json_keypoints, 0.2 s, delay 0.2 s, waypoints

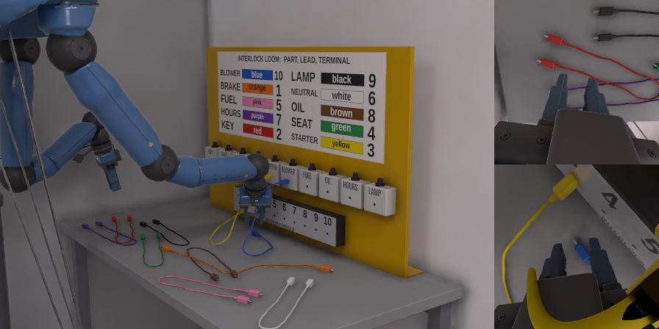R 671 -88 56, 27 46 -85, 86 -51 -1, 33. L 375 290 135, 25 -4 -97, -17 -98 0, 24. Base. Camera -450 -1723 596, 55 82 -18, 83 -56 -2
{"right": {"points": [639.0, -143.0, 157.2, 648.7, -74.2, 55.9, 693.9, -101.3, 55.5]}, "left": {"points": [345.4, 295.1, 251.0, 371.5, 268.0, 134.9, 379.2, 311.7, 134.9]}, "base": [0.0, 0.0, 0.000]}

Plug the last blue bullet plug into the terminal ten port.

{"right": {"points": [642.2, -146.0, 152.4, 652.5, -77.6, 50.9, 697.6, -104.7, 50.8]}, "left": {"points": [344.7, 294.3, 250.8, 370.8, 267.2, 134.7, 378.5, 310.9, 134.7]}, "base": [0.6, 0.0, 0.001]}
